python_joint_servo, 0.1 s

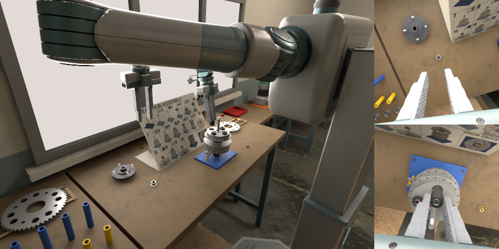R joints 88 7 -100 106 -83 82 -97, 431 61 200, -20 -5 -98, 25 -97 0, 23. L joints 123 78 -122 129 95 -85 49, 428 420 298, 0 0 -100, -1 -100 0, 32. Torso joints 868. Base. Camera -228 752 579, 71 -58 -40, -63 -78 1
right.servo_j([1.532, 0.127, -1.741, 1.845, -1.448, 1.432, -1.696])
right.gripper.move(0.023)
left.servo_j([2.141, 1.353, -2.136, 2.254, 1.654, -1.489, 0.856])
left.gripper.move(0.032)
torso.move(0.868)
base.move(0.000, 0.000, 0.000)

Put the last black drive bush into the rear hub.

right.servo_j([1.521, 0.124, -1.750, 1.840, -1.460, 1.425, -1.698])
right.gripper.move(0.000)
